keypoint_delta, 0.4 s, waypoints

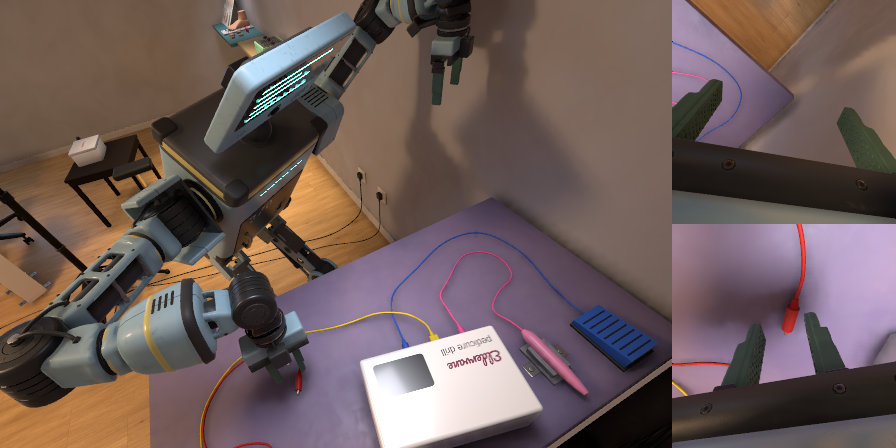R -178 634 255, 8 98 -16, 89 0 45, 38. L 223 342 786, 0 100 0, 55 0 83, 110. Base. Camera 681, -9 69 72, 99 13 0

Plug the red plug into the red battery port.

R517508494480501517492501476 L500500500 B500500500
